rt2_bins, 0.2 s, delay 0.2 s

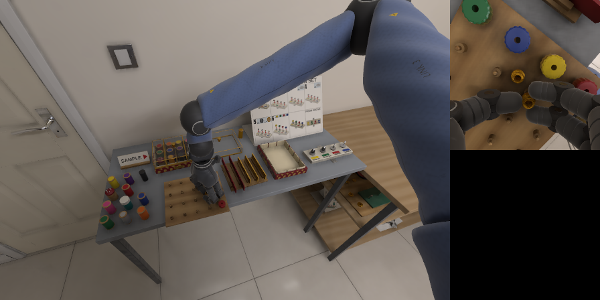R 539 108 28, -1 1 -100, -62 -79 0, 4, tips 0 -14 158, 15 13 160, -15 12 160. Base. Head 4 43. Camera 140 4 654, 72 5 -69, 7 -100 0

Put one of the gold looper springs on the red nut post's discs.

0 141 103 141 128 129 113 255 128 128 128 128 128 128 128 128 128 128 128 128 128 128
